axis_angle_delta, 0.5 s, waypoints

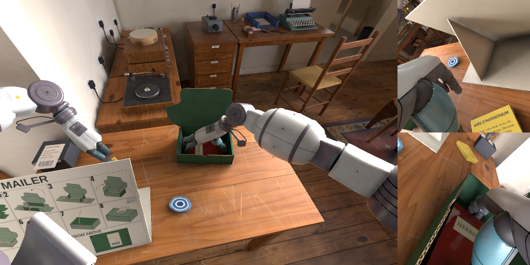R 611 238 794, 9 9 -99, -47 88 3, 119, tips 22 -29 143, 30 141 148, 6 140 150. L 335 525 894, 11 -3 -99, 7 100 -2, 62, tips 21 -2 154, 21 -113 155, 9 -55 93. Base. Head 29 48. Camera 185 37 1439, 58 32 -75, 48 -88 0

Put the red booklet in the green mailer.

right position: 0.0 0.0 -0.5; rotation: -0.96 -0.27 -0.03 1.3; thumb: -0.2 -0.5 -0.4; index: 0.0 1.1 -0.8; middle: 0.0 0.9 -0.7
left position: 0.0 0.0 0.0; gripper: 6.2; thumb: 0.0 0.0 0.0; index: 0.0 0.1 0.0; middle: 0.0 0.0 0.0
base: 0.0 0.0 0.0
head: -0.2 -0.1
